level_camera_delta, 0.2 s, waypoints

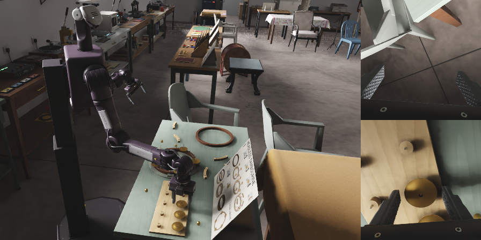R 38 940 1023, 0 100 0, 95 0 -32, 63. L -258 778 1880, 37 88 30, -58 47 -67, 110. Base. Camera 973, 2 45 89, 100 -3 0

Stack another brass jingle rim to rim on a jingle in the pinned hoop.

R500499500500500499460 L500500500500500500500 B500500500
